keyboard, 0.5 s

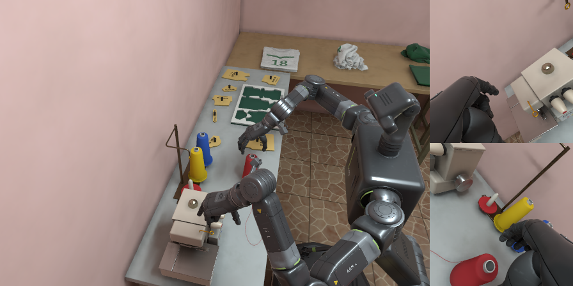R 161 923 980, 0 100 0, -99 0 -11, 78, tips 15 0 124, 21 93 126, 4 93 126, -13 94 122, -28 94 107. L 6 782 539, 0 100 0, 97 0 -25, 72, tips 15 12 123, 15 -105 124, 6 -43 74, -10 -40 66, -21 -39 59. Base. Camera 1127, 0 67 74, 100 1 0

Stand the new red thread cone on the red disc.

R> f54 w1 x16 thumb 0 4 0 index 0 -3 0 middle 0 -4 -1 ring 0 -4 0 little 1 -5 1
